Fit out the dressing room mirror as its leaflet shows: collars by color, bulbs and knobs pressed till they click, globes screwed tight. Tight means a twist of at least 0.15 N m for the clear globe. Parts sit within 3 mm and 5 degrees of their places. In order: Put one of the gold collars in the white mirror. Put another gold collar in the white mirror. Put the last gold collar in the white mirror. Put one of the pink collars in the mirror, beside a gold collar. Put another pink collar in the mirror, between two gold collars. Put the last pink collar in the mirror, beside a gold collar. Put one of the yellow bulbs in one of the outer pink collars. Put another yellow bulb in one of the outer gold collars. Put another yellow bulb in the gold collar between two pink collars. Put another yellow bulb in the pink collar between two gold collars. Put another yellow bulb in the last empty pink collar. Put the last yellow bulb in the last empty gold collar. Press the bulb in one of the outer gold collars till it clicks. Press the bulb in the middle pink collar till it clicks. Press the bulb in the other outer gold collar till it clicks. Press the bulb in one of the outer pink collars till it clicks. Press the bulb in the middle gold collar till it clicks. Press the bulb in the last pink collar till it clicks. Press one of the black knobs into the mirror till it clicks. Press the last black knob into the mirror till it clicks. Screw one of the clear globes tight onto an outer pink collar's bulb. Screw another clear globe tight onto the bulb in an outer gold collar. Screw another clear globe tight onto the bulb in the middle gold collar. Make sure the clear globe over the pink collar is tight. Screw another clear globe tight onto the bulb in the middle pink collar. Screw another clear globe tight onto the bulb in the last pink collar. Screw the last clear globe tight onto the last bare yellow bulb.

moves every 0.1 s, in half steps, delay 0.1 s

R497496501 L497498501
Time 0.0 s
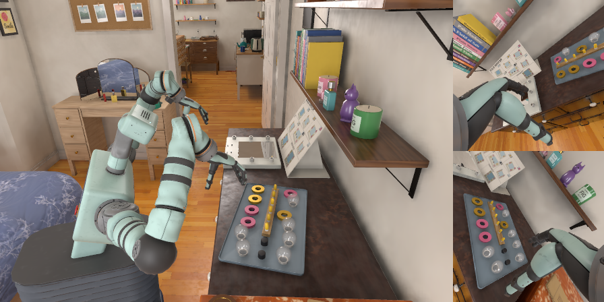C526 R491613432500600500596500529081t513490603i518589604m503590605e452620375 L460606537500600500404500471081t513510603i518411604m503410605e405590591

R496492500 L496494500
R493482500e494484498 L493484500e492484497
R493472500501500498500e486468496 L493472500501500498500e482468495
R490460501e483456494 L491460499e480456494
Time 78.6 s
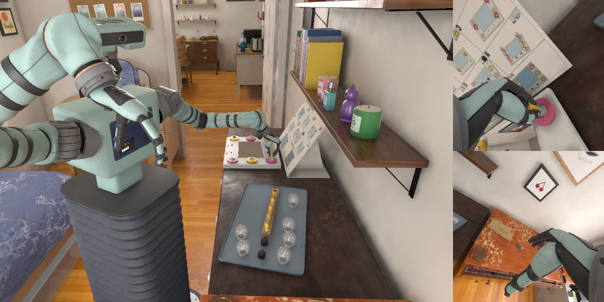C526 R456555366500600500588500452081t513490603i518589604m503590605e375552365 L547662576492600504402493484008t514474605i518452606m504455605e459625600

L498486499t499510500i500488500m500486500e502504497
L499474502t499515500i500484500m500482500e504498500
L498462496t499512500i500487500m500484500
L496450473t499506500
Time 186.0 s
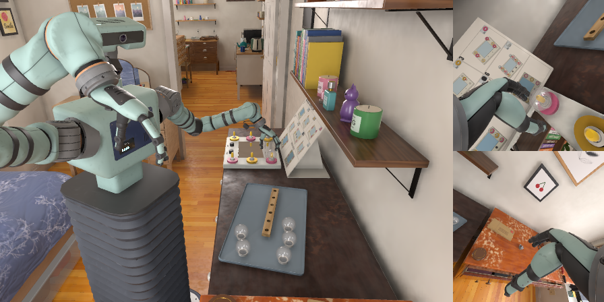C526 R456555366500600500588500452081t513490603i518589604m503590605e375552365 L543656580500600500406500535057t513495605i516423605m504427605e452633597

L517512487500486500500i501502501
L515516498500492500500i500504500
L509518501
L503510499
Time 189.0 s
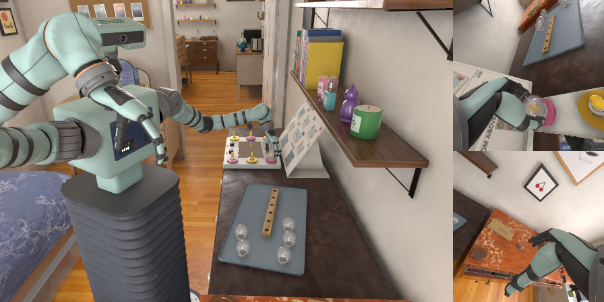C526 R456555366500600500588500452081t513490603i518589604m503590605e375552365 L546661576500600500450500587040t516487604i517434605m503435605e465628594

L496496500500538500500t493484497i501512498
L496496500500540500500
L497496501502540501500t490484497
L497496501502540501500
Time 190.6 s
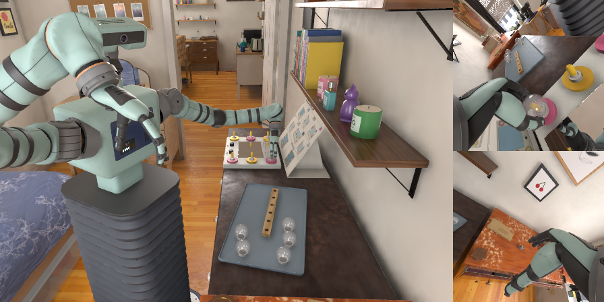C526 R457555366500600500588500452081t513490603i518589604m503590605e375552365 L547661576500600499512501599040t515487604i517433605m502437605e481619590

hold
hold
hold
L498496499500500500500
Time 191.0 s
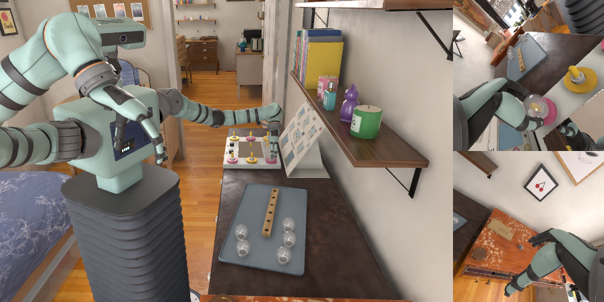C526 R456555366500600500588500452081t513490603i518589604m503590605e375552365 L547661576500600499502501600040t512487604i517433605m503436605e479620591

hold
hold
hold
Lt495485497i500512498
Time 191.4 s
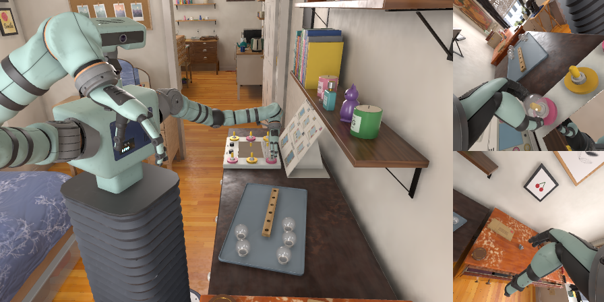C526 R456555366500600500588500452081t513490603i518589604m503590605e375552365 L547661576500600499501501600040t512487604i518433605m503436605e479620591

L496496500500498500500t497493499i500506499m501502499
L496496500500496500500t500501500i500499500m500499500
L497496501500496500500
L497496501500494500500t500501500i500498500m500498500
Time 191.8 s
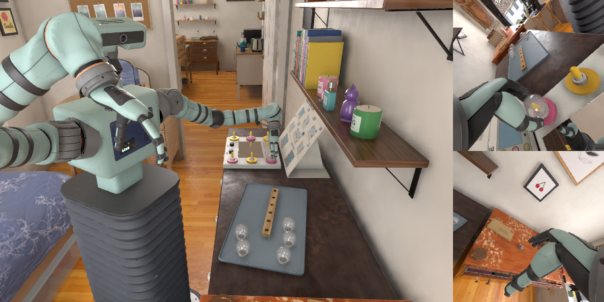C526 R456555366500600500588500452081t513490603i518589604m503590605e375552365 L547661576500600499498501600042t512488604i518432605m503435605e478620591

L496496500t500502500i500498500m500498500
L496494500500498500500t500503500i500497500m500496500
L497492501t500509500i500492500m500489500
L497488501t500513500i500487500m500485500
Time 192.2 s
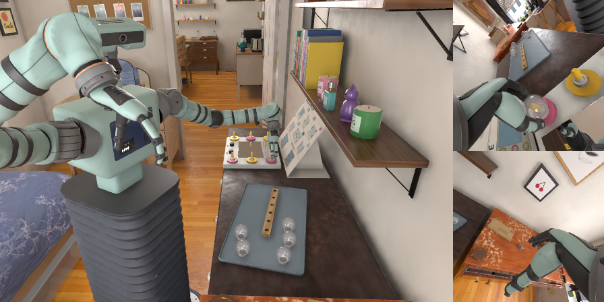C526 R456555366500600500588500452081t513490603i518589604m503590605e375552365 L547661576500600499495501600047t512491604i518430605m503432605e477620592

L498474499t500515500i500487501m500484500
L498458496
L497444475500498500500i500496500
L497440446500494500500
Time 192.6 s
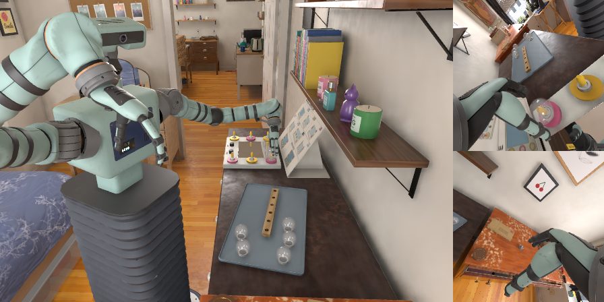C526 R456555366500600500588500452081t513490603i518589604m503590605e375552365 L547654575500600499495501600079t512506604i518415606m503415606e477618593

L496458410500490500500
L496482384498488499500
L497498375498484499500e508538469
L497506375498482499500e511540460
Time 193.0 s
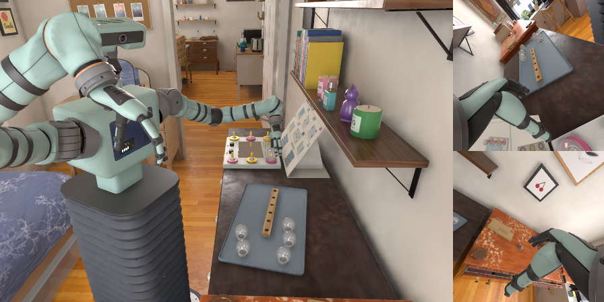C526 R456555366500600500588500452081t513490603i518589604m503590605e375552365 L546648554500600500487500599080t512507604i518414605m503414605e477618593

L496508372497480501500e515536458
L496506372497480501500e519532451
L495506374498478499500e523532446
L496506372498478499500e524530440
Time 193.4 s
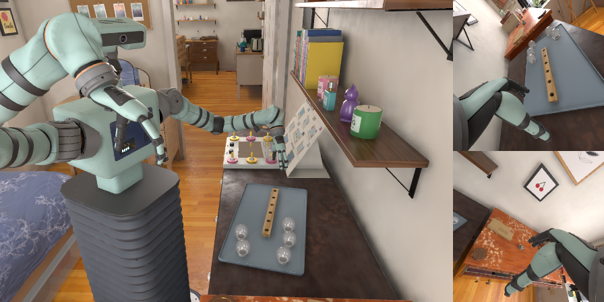C526 R456555366500600500588500452081t513490603i518589604m503590605e375552365 L546650527500600501472499596080t512507604i518415605m503414605e480626584

L495508371498478499500e525528431
L496506372498478499500e526524422
L496506372498478499500e526522415
L496508372498478499500e525520409
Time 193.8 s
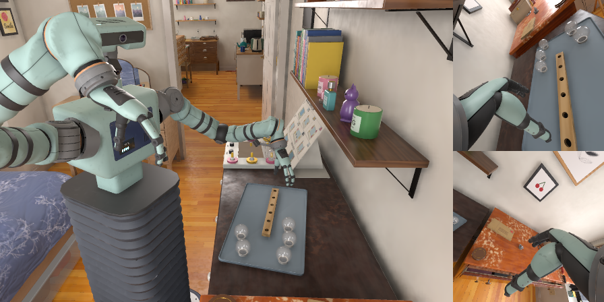C526 R456555366500600500588500452081t513490603i518589604m503590605e375552365 L545652499499600501456499590080t512507604i518415605m503414605e486631569

L496506372499480497500e522514402
L495506374499482497500e517508399
L496504384498486499500e512502403
L496504398498488499500
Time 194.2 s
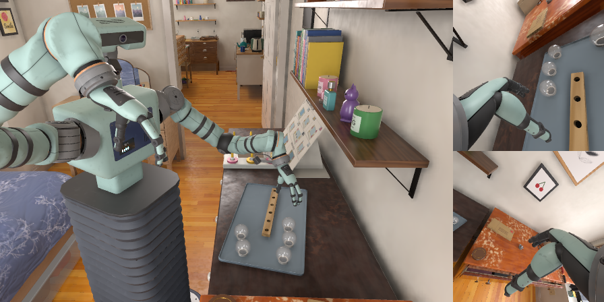C526 R456555366500600500588500452081t513490603i518589604m503590605e375552365 L545654474499600501445499583080t512507604i518415605m503414605e491634549

L496502424499492497500
L497500453499496497500
L497498479
L498498496
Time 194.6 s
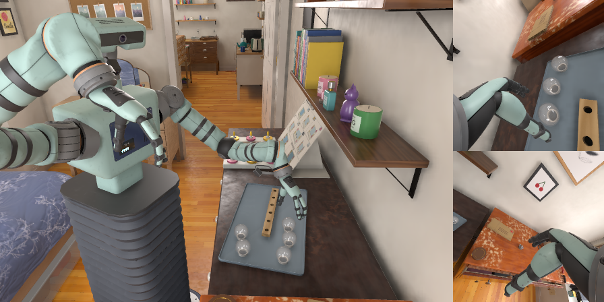C526 R456555366500600500588500452081t513490603i518589604m503590605e375552365 L545655457500600501440499580080t512507604i518415605m503414605e493633535

hold
hold
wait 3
L500498504
hold
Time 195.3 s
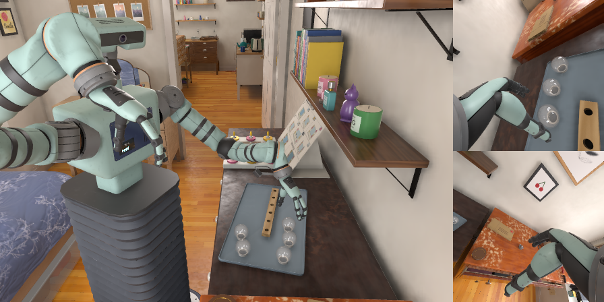C526 R456555366500600500588500452081t513490603i518589604m503590605e375552365 L544655456500600500440500580080t512507604i518415605m503414605e492633534

hold
hold
L499516502t500495500i500503500m501504500
L499536502
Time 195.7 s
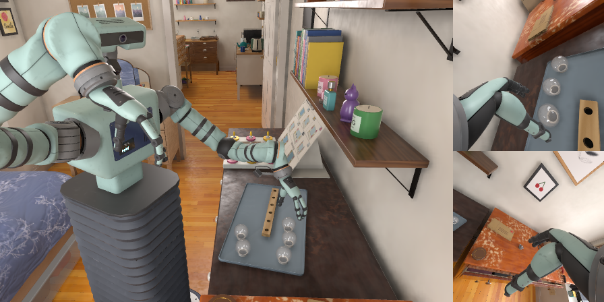C526 R456555366500600500588500452081t513490603i518589604m503590605e375552365 L545656457500600500440500580080t512507604i518415605m503414605e492633534

L499546502t500495500i500503500m500505500
L501548503t500496500i500503500m500505500
L499536502t500496500i500504500m500505500
L498522503t500496500m500505500
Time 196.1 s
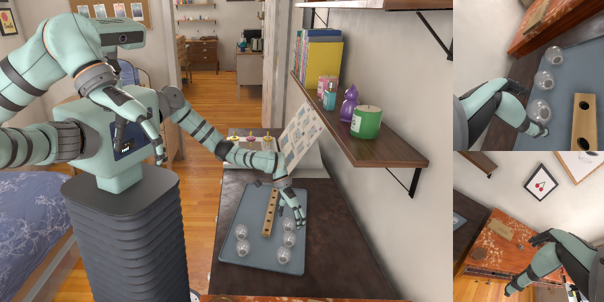C526 R456555366500600500588500452081t513490603i518589604m503590605e375552365 L545667457500600500440499580068t513500605i518419606m503420605e490636534

L498510503t500496500i500503500m500505500
Lt500496500i500503500m500505500
Lt500496500i500503500m500505500
Lt500496500i500503500m500505500
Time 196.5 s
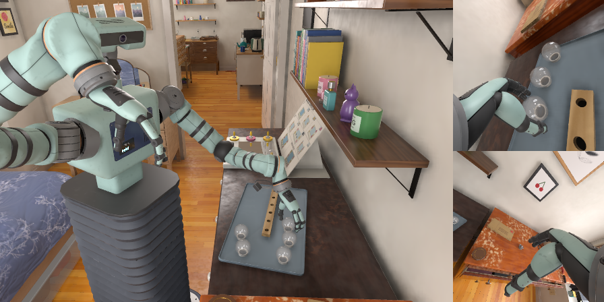C526 R456555366500600500588500452081t513490603i518589604m503590605e375552365 L545669457500600500440500580060t513496605i518423606m504426605e489637534

Lt500496500i500503500m500505500
Lt500496500i500503500m500505500
Lt500496500i500503500m500505500
Lt500496500i500503500m500505500
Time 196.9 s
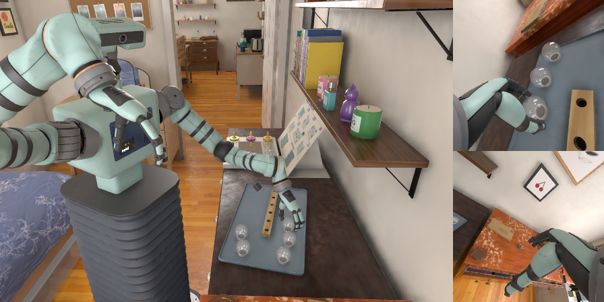C526 R456555366500600500588500452081t513490603i518589604m503590605e375552365 L545669457500600500440500580050t513492605i518427606m504432605e489637534

Lt500496500i500503500m500505500
Lt500501500i500504500m500501500
hold
Li500504500
Li500505500
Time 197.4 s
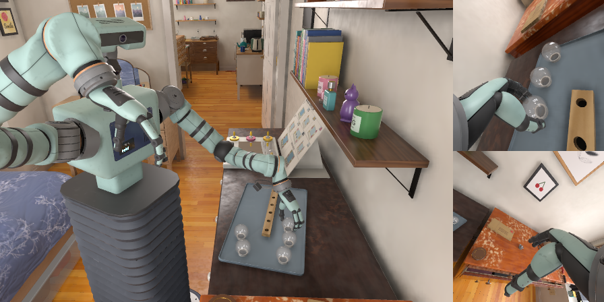C526 R456555366500600500588500452081t513490603i518589604m503590605e375552365 L545669457500600500440500580046t513491605i518432606m504435606e489636534

Li500505500
Li500505500
Lt500496500i500502500m500502500
Lt500491499i500504499m500503499
Lt501487499i500506499m500504499
hold
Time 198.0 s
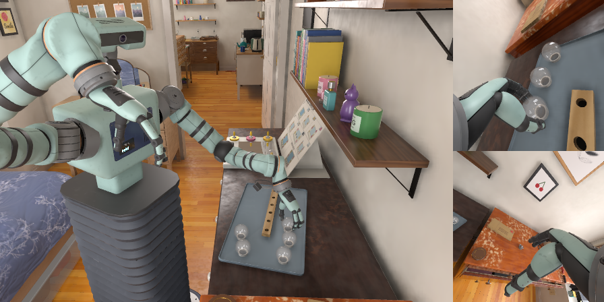C526 R456555366500600500588500452081t513490603i518589604m503590605e375552365 L545669457500600500440500580042t512491604i518436606m504436605e489636534

Lt501488499i500509499m500505499
hold
L499494502
L499476502
